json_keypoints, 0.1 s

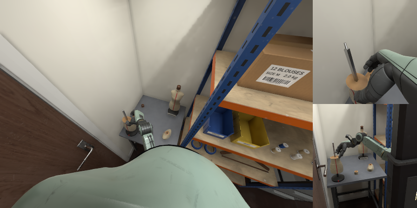R 410 367 242, -10 65 -75, 98 18 2, 78, tips 19 7 149, 27 104 150, 5 105 150, -16 105 145. Base. Head 21 52. Camera 100 27 975, 57 22 -79, 36 -93 0
{"arm": {"points": [422.9, 288.8, 331.9, 361.9, 358.4, 241.1, 458.7, 376.2, 243.1], "thumb": [19.4, 7.1, 148.7], "index": [26.8, 104.2, 150.1], "middle": [4.8, 105.0, 150.2], "ring": [-16.5, 104.6, 145.4]}, "base": [0.0, 0.0, 0.000], "head": [0.366, 0.916]}

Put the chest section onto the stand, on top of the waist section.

{"arm": {"points": [424.8, 287.2, 332.1, 363.0, 356.0, 240.8, 461.0, 374.5, 242.9], "thumb": [19.4, 5.7, 148.8], "index": [26.8, 106.3, 150.1], "middle": [4.9, 106.6, 150.2], "ring": [-16.5, 106.7, 145.4]}, "base": [0.1, 0.0, 0.000]}
